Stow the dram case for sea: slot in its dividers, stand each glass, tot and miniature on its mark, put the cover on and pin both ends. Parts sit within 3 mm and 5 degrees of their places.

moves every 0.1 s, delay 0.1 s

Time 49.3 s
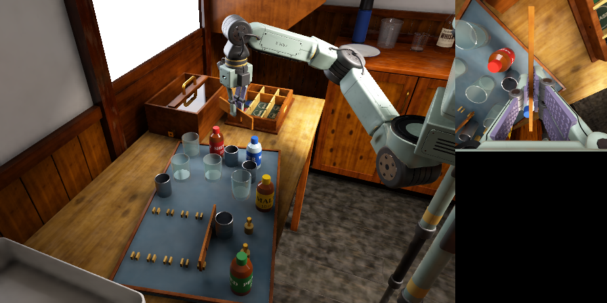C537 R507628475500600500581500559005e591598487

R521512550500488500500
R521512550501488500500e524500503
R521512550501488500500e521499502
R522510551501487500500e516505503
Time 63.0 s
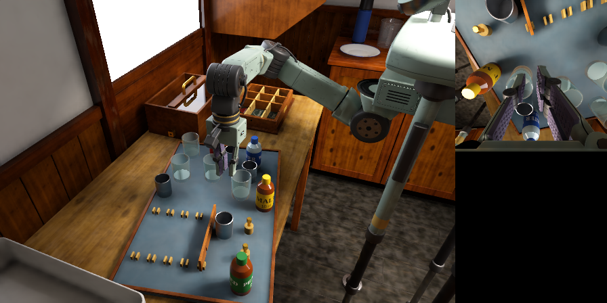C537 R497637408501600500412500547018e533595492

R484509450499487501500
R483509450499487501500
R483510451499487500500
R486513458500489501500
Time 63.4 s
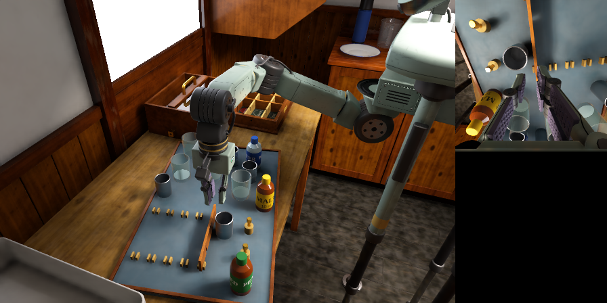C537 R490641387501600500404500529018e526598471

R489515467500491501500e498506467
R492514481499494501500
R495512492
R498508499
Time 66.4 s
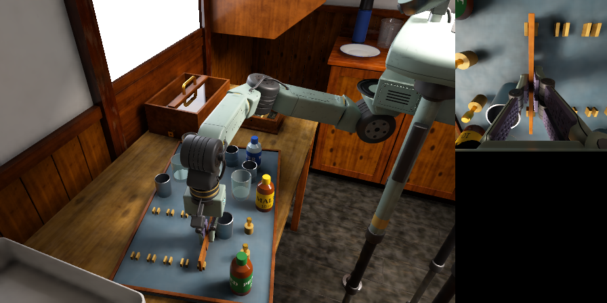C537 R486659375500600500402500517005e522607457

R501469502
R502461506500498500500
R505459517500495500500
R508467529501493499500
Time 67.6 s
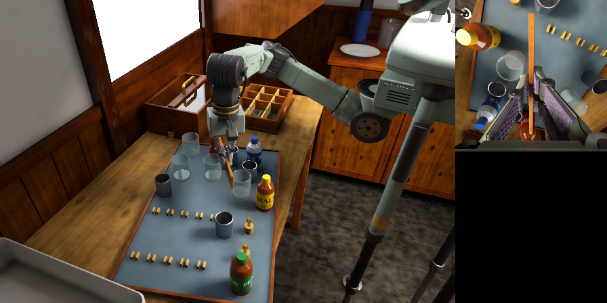C537 R498632417499600500402499479005e534596494

R515493553500486499500
R515492554501486499500e531498541
R515493553501487499500e534496538
R516493553501487499500e538495537
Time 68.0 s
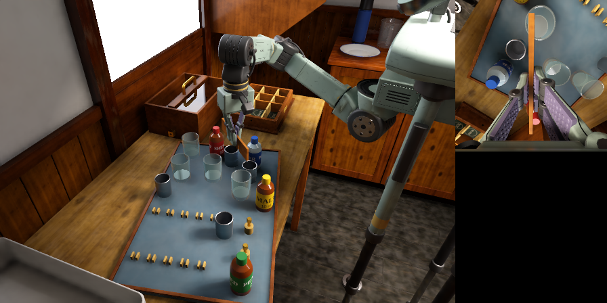C537 R505629440499600500408499460005e544598513

R515495551500487499500e538498534
R514497549500487499500e537502531
R513502549500487499500e539501528
R514506549500487500500e541504527
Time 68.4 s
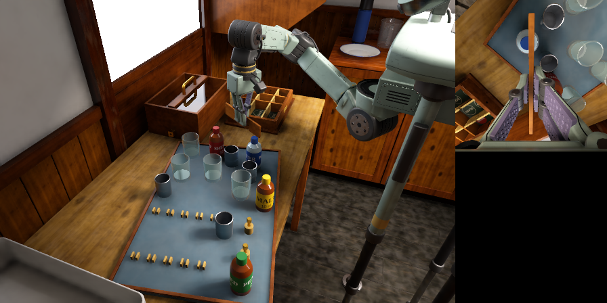C537 R512627461500600499418500443005e561597528

R514509549501487500500e544503525
R514512550501487500500e547501521
R515514551501487499500e547504519
R516514553500486500500e548507517
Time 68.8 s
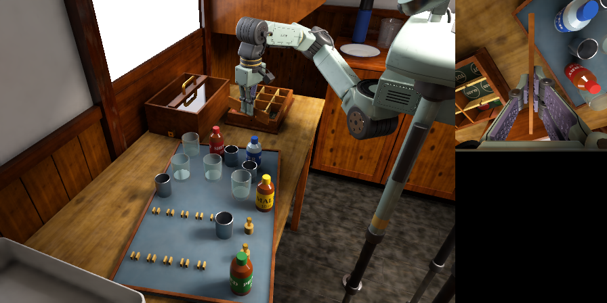C537 R519632486500600500432500426005e585599541

R515514552500486500500e546505513
R514514551501487500500e546500508
R515514551501487500500e540505506
R515514551500487500500e537508505
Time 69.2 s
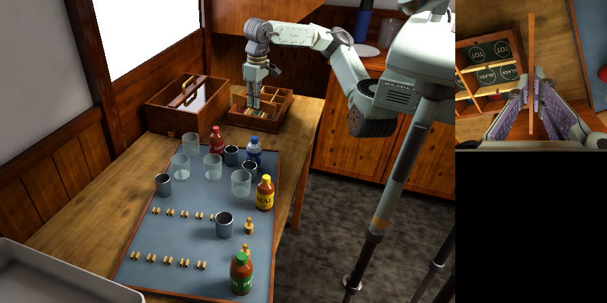C537 R524638505500600500446500416005e600600544

R513515546500488500500e532505502
R511515539501489500500e524508502
R507512525501493500500e514509502
R503510512501497500500
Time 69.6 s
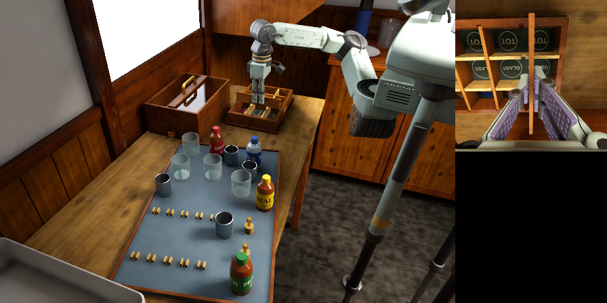C537 R530644523500600500461499408005e614604546

R501506504501499500500
hold
hold
hold
R499500500499500499500
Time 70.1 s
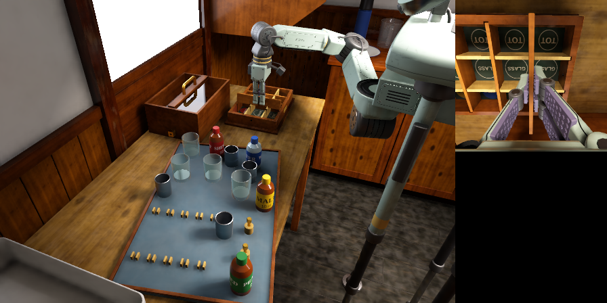C537 R530646525500600500462500407005e616606546

R499502500498500497500
R499504500499500496500
R499505500
R499504500
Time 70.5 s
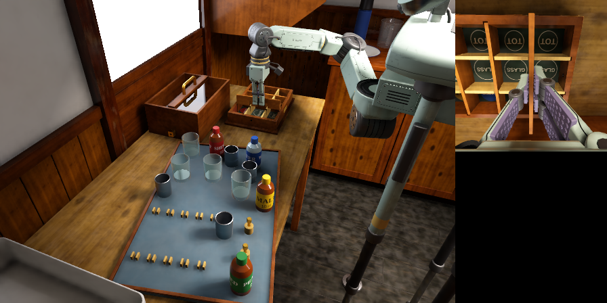C537 R530647525504600499462500407005e613606547

R499503501
R499503501
R500504500500500501500
R500505500500500502500
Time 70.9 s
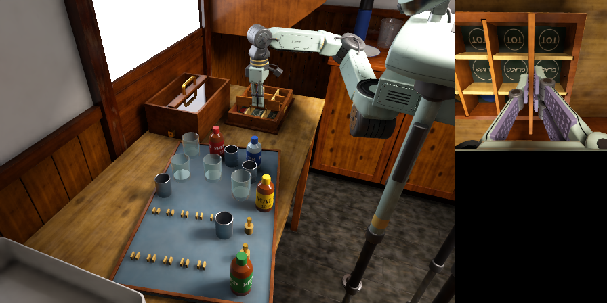C537 R529649525504600499462500407005e613607547

R501505500
R501505499501500502500
R501505499501500502500
R501505500
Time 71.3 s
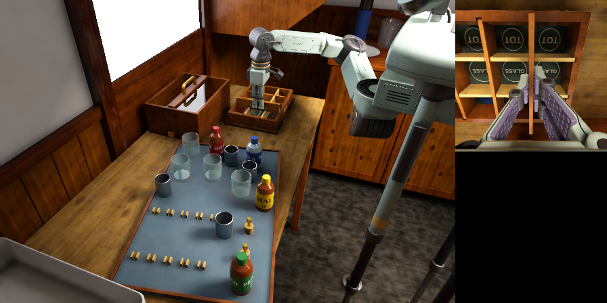C537 R530651525501600500462500407005e615608547

R500506500
R500507500
R500506500
R500505500
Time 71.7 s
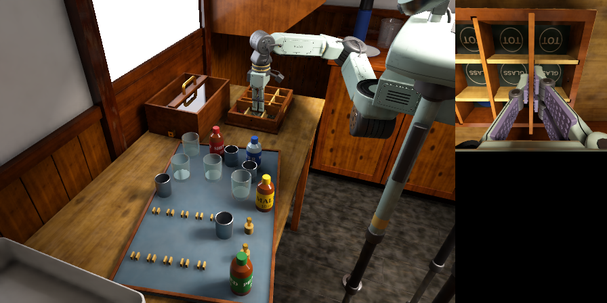C537 R530654525500600500462500407005e616610547

R500505500
R500506500
R500506500
R500506500
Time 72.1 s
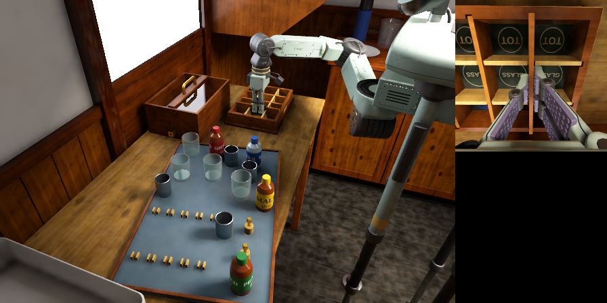C537 R530656525500600500462500407005e616611548

R500506500
R500506500
R500505500
hold
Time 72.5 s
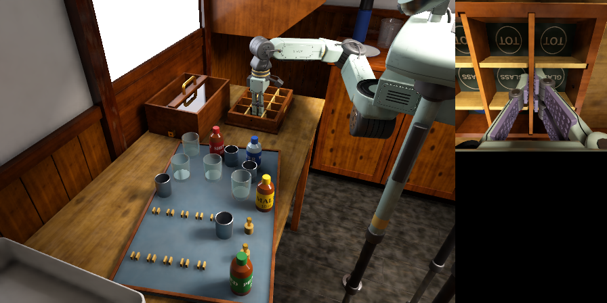C537 R530659525500600500462500407005e616612548

hold
R500501500500500500512
hold
hold
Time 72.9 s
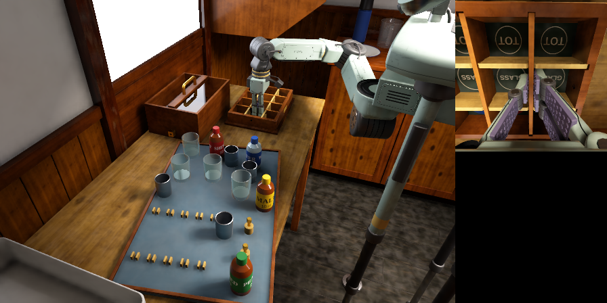C537 R530659525500600500462500407010e616613548

hold
R500497500
R500489500
R500479500
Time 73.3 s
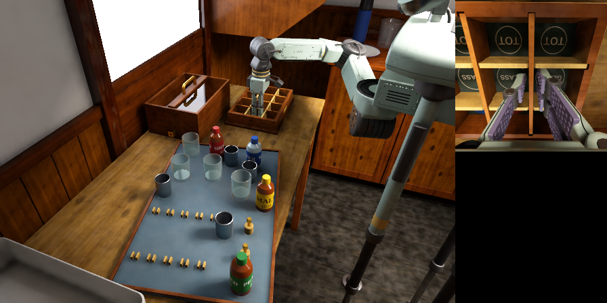C537 R530658525500600500462500407018e616613548

R498468498500501500500
R494462494500503500540
R486465487500506500540
R478474479500510500540
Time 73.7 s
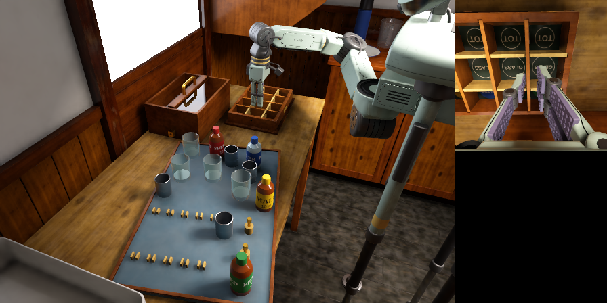C537 R527643523500600500458500409023e612604546

R471483471500513499540
R467489467500515499538e462476488
R464491464500516500500
R464491464500516501500
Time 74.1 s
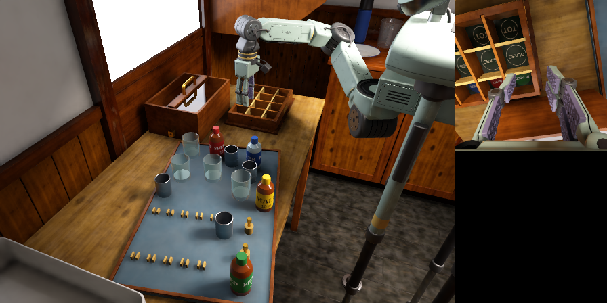C537 R515637511501600500442500418052e600596543

R464491464500517501500
R463491464500517501500e454497484
R464492464500516500500e454501483
R464493464500516500500
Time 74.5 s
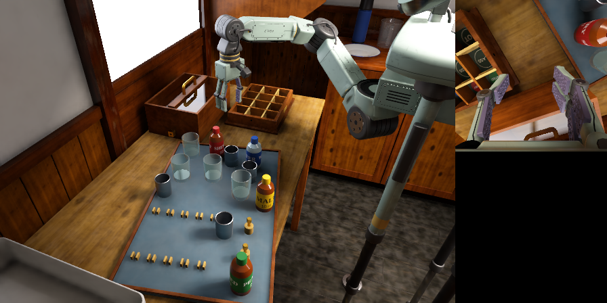C537 R500633495501600500424500435068e581591536

R465494465500516501500e458500477
R465498465500516501500e458507477
R465506466500516501500
R466513467500515501500
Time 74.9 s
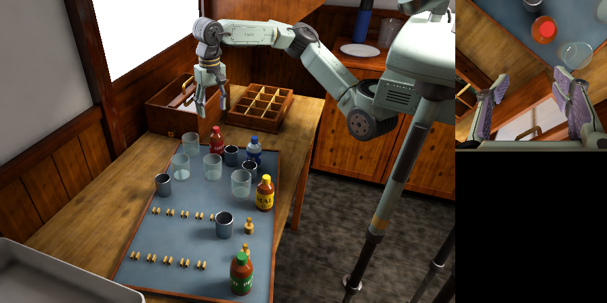C537 R484632480501600500411501455068e562591526

R468517468500514501500
R471519471500513501500
R478516479500510501500
R486511488500506501500
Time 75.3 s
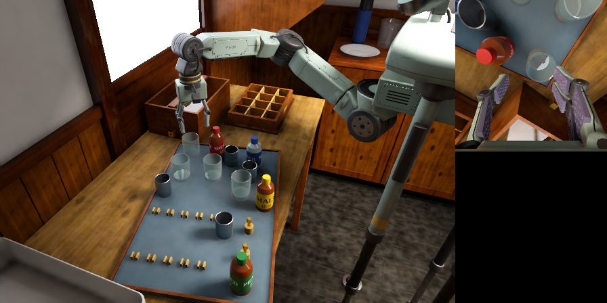C537 R471639467501600500403501474068e548593515

R493506495500503501500
hold
hold
hold
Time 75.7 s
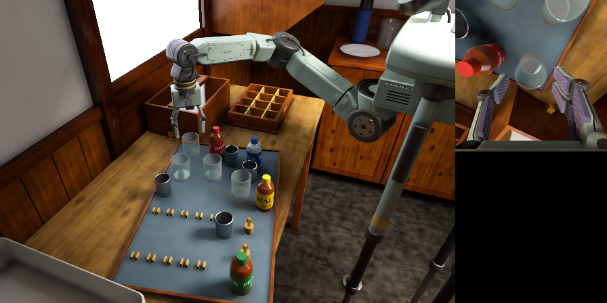C537 R469641465500600500402500478068e545595511

hold
R500505500
R501511500
R501518500
R500520500
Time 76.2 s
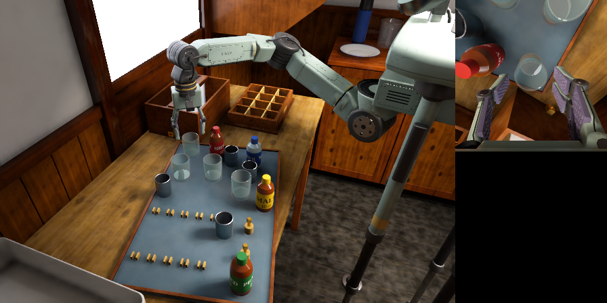C537 R469643465500600500403500478068e545595512

R500517500
R500511500
R500505501
R500502500
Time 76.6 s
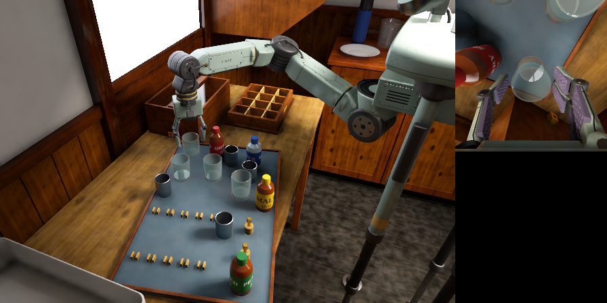C537 R469650465500600500403500478068e545598514

R500500500
R500500500500500500482
hold
hold
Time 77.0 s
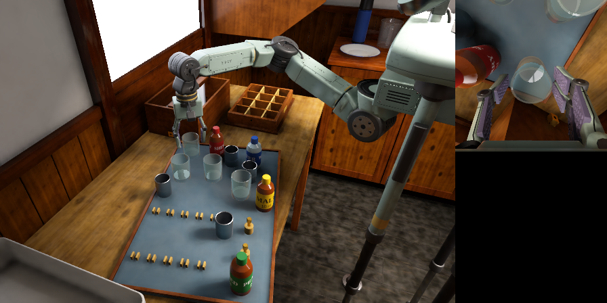C537 R469650465500600500403500478067e545599514

hold
hold
hold
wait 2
R500493500
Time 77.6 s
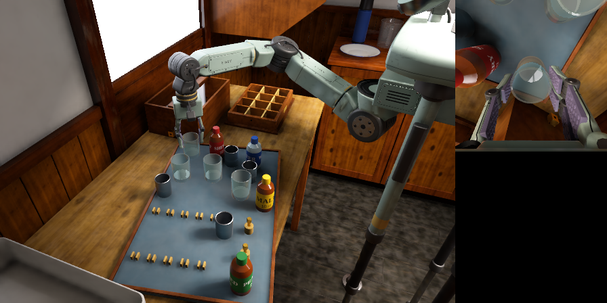C537 R469650465500600500402500478054e545599514

R501485501
R504472505500501500500
R507461510500502500500
R510454514500502500500
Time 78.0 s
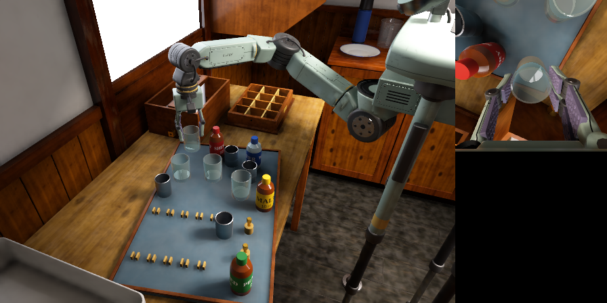C537 R470642467500600500402500479054e546596513

R513452517500503499500
R516456520500504499500
R518463524500504500500
R522476530500505500500
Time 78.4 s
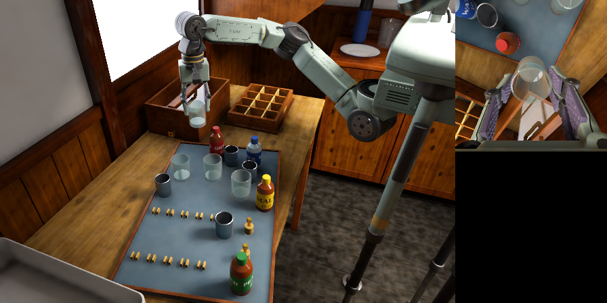C537 R476623474500600500401500483054e552588514

R527488535500506500500
R530498539500507499500
R531503540500507499500
R531507541500507499500e539501524
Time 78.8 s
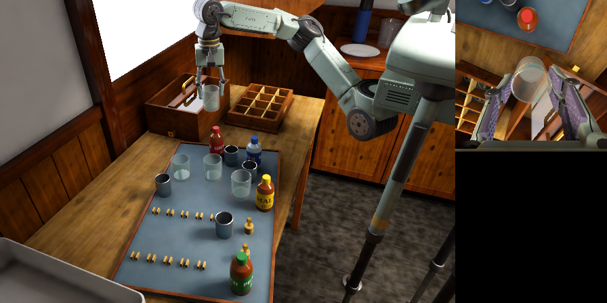C537 R488619490500600500400500492054e565585523

R532508542500508500500
R532508542500508500500
R532509542500507499500
R532509542500507499500
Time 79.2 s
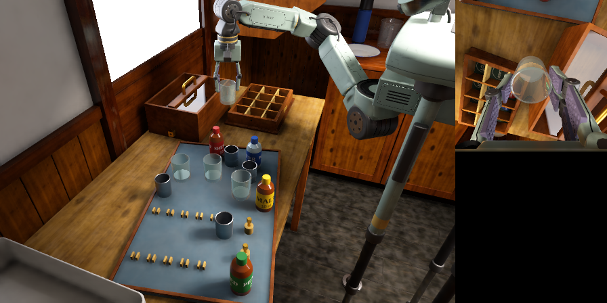C537 R501622507499600500400499504054e582586533

R532509542500508499500
R532509542500508499500
R531509541500507500500
R532509542501507500500
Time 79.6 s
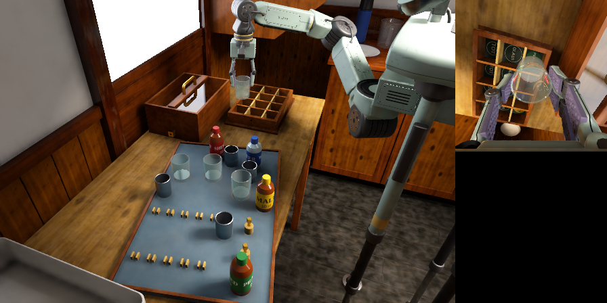C537 R515626525500600499401500515054e599590540

R533508543501508500500
R532508541500507499500e533506502
R532509543500508499500
R532509543500508500500
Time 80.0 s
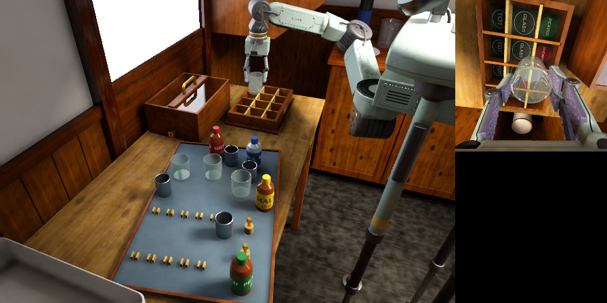C537 R529630543500600500403500525054e614594542

R531509541500507500500
R528510535501506499500
R523511529501505499500
R515510519500503500500
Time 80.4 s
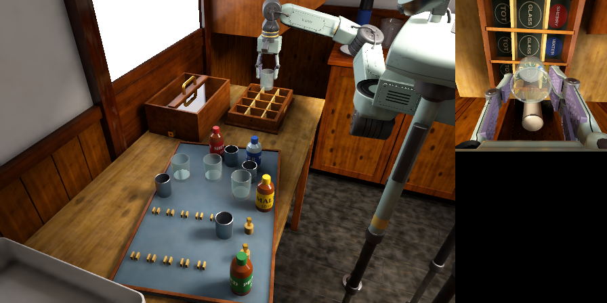C537 R542635560500600500406500535054e626598542

R507508509500502500500
R502504503
hold
hold
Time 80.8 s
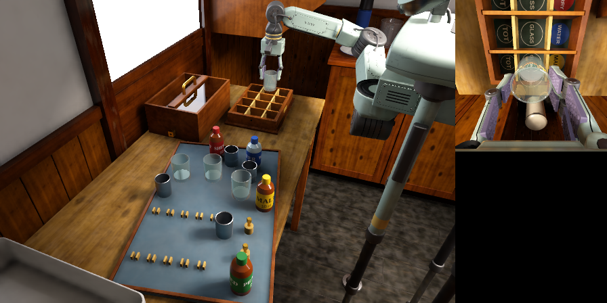C537 R545638564500600500407500538054e629600543

R499501500
R499502500
R500504500
R500507500
R500510500
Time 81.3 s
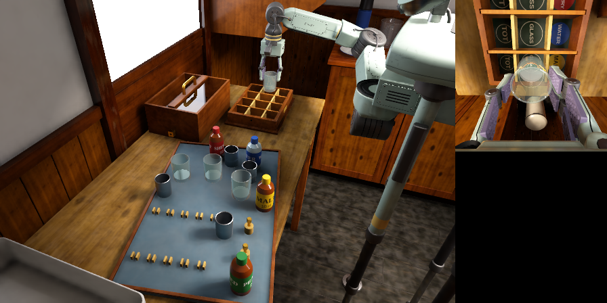C537 R545639564500600500407500538054e629601543

R500512500
R500514500
R500515500
R500515500
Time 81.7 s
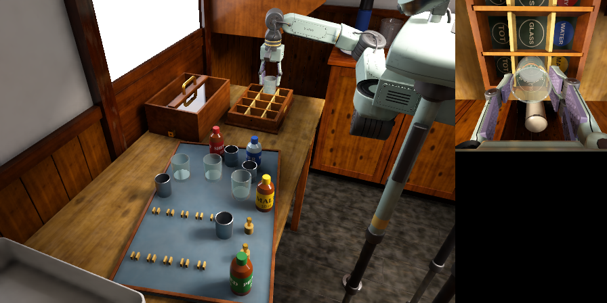C537 R545646564500600500407500538054e630604544

R500513500
R500508500
R500504500
hold
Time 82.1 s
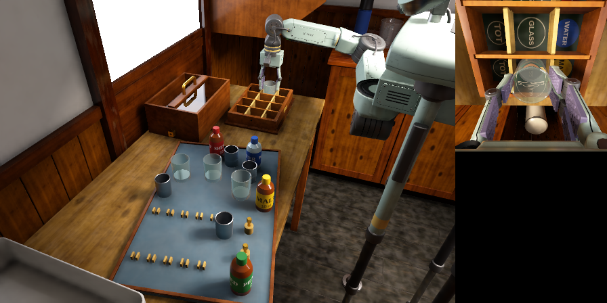C537 R545650564500600500407500538054e631606544

hold
R500501500500500500510
hold
hold
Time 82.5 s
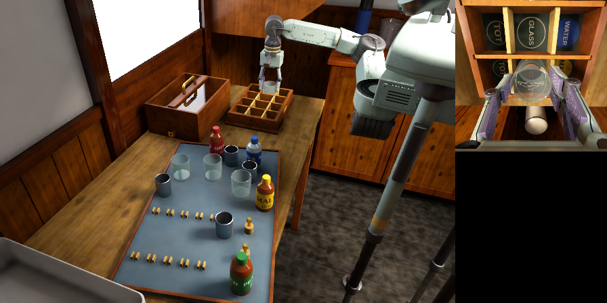C537 R545650564500600500407500538058e631606544

hold
R500498500
R500489500
R500479499500500500504
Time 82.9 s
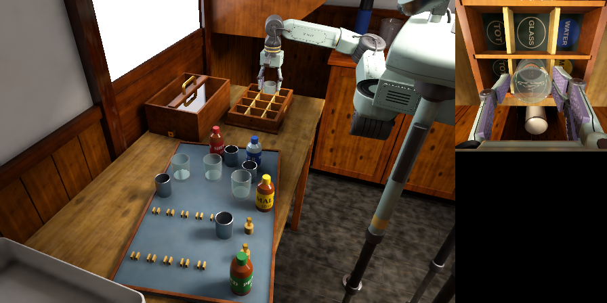C537 R545649564500600500407500538064e631606544

R497471494
R494468486
R488476473
R483486462
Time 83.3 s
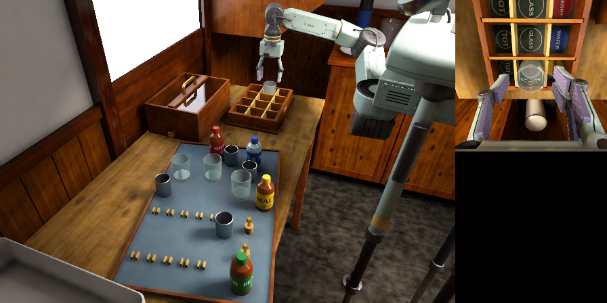C537 R543637560500600500407500538068e629601543

R480493455
R480496453
R479497452e482487498
R479497451e479486497
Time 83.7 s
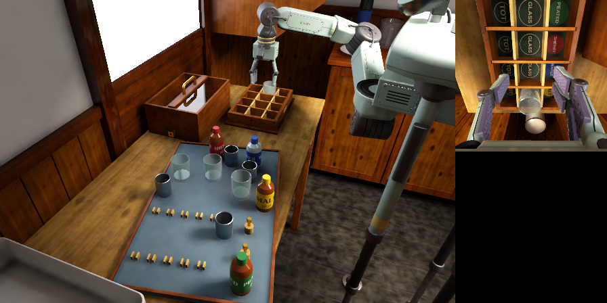C537 R534634540500600500407500538068e623596542

R479498452e477488497
R479498452e473492497
R478497451e466502501
R478497451e463502500
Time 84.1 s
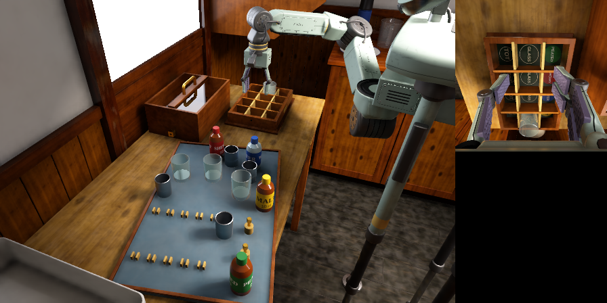C537 R525633520500600501407500538068e613590541

R478497452
R479497452e462497494
R479498452e458504495
R479498452e458500490
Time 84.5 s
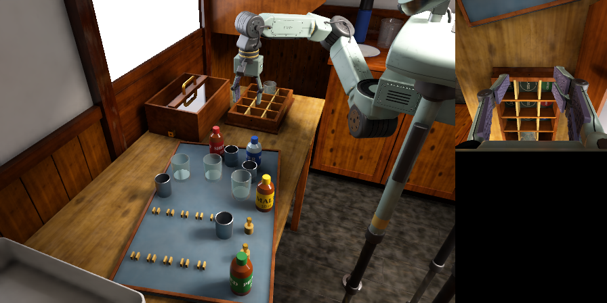C537 R516632498500600500407500538068e596590539

R479498453e461495485
R479497451e455503484
R479498452e456504483
R478498452
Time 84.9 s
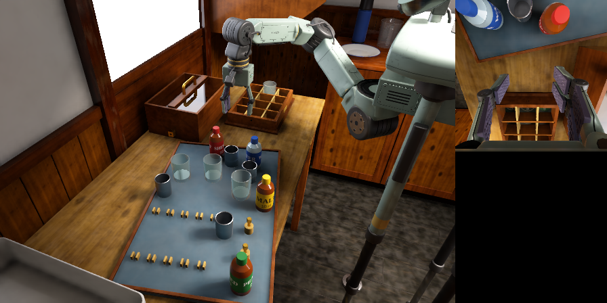C537 R507631478501600500407500538068e578590534

R479499452e459501475
R479501451e456508474
R479506454e461507473
R479511454
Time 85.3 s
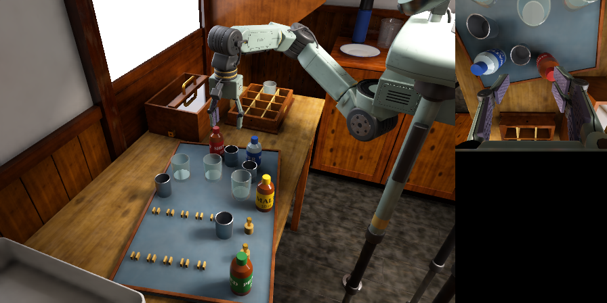C537 R497631457501600500407501538068e559591523

R481516457
R483519461
R487518470
R491514480
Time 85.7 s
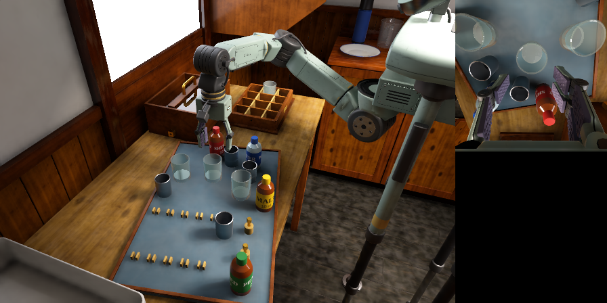C537 R489639438501600500407501538068e543593508

R495508490
hold
hold
hold
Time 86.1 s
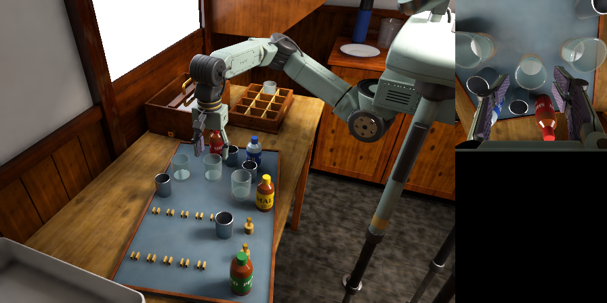C537 R488641436500600500407500538068e542594507

hold
hold
R500505500
R501510500
R500516500
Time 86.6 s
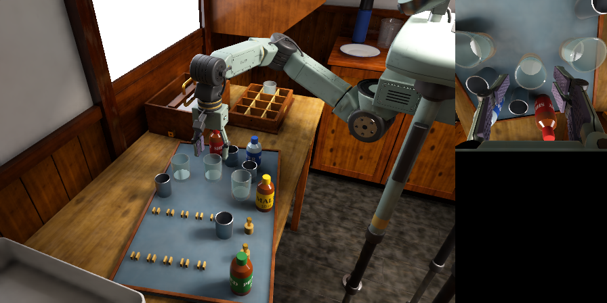C537 R488642436500600500407500538068e542594507

R500520500
R500518500
R500512500
hold
